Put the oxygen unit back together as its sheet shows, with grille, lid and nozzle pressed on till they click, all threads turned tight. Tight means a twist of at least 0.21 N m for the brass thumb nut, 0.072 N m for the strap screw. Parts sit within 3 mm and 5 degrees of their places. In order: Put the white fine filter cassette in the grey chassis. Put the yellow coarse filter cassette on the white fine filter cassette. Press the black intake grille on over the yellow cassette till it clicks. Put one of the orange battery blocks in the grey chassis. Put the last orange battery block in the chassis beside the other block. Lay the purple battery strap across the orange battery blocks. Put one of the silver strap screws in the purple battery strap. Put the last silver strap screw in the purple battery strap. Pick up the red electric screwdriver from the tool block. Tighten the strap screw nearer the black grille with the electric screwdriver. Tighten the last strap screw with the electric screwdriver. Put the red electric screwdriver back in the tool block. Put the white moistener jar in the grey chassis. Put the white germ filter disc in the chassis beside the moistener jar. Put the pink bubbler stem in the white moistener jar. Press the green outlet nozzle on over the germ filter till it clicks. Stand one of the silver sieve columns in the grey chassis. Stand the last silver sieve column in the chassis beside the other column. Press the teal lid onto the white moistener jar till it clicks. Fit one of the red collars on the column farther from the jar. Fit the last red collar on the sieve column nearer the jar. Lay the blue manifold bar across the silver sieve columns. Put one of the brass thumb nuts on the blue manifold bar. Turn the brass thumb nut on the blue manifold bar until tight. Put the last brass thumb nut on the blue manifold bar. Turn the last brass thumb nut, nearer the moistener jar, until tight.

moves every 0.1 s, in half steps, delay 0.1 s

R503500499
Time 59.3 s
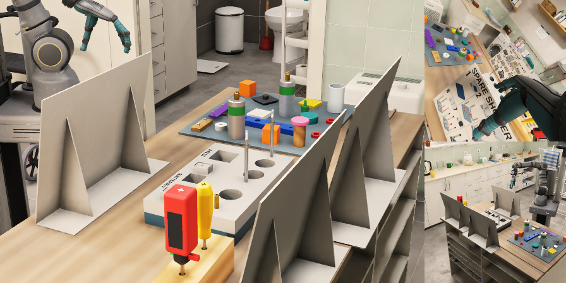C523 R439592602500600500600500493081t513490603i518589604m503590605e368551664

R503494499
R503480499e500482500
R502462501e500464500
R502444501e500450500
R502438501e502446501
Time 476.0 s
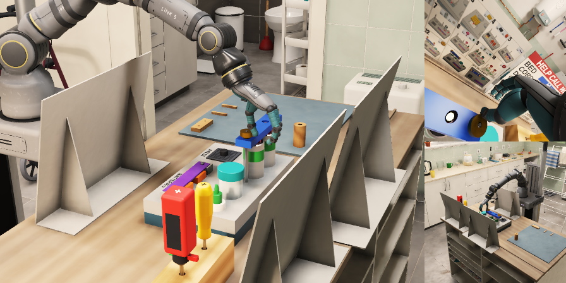C523 R525627556500600500576500435033t517521603i520567606m505566606e438557610

R474502518t493490501
R482500523t497489501
R493500525t500490501
R500498528t503493501
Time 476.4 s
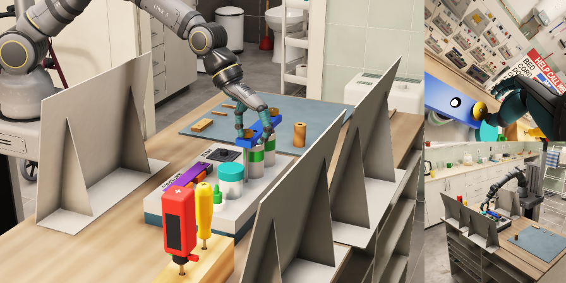C523 R521627558500600500577500436039t506515604i520567606m505566606e436553611

R496500526t505496501
R490500522t506499501
R487500512t505501500
Rt503504500
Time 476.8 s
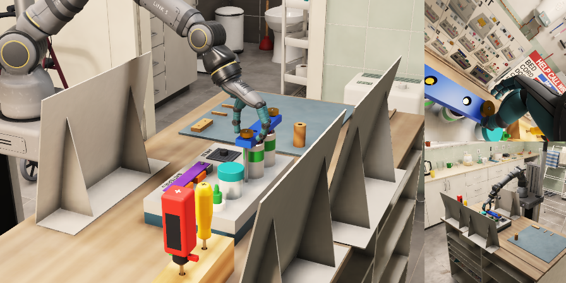C523 R520627563500600500577500436047t510508605i520567606m505566606e435552614

R496500500
hold
hold
R497500503500502500500t500502500i500497500m500497500
R494502504500498500500t500505500i500494500m500495500
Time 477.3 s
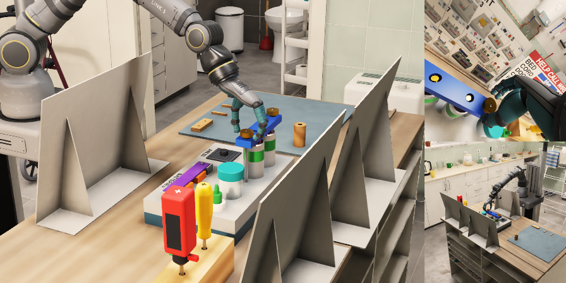C523 R519627563500600500577500436043t513511605i520567606m505566606e434551615

R492506503502462501500
R495506502501420503500t500505500
R496500499502388501500t500505499i499496499m500497499
R501494498501372498500t500507499i499496499m500496499e461516361
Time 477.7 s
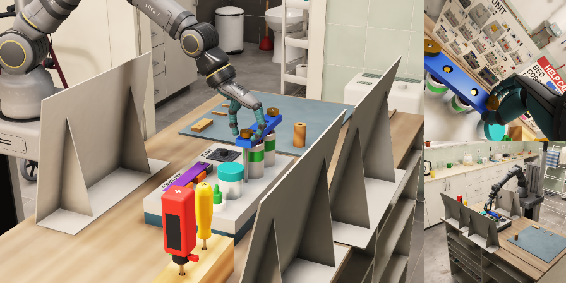C523 R518629564498600501590502456033t513516605i520561606m505562605e432549609

R503492499501366496500t500501500i500500499m501500500
R502492501502368494500t500501501i501500500
R498492499504396495500t500503501i501500500
Rt500501500i501499500m499500500
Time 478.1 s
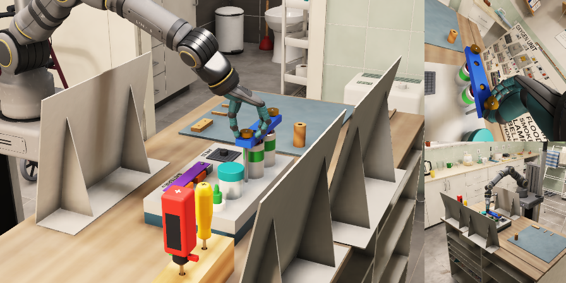C523 R518628564498600499596502526031t513519605i520565605m506561605e428554589

R499496497501508498500t500505498i500499499m499497499
R500500500500572500500t500509497i500495499m500493499
R499502504500614500500t500510497i499494499
R497500503500634500500t501510498m500495499
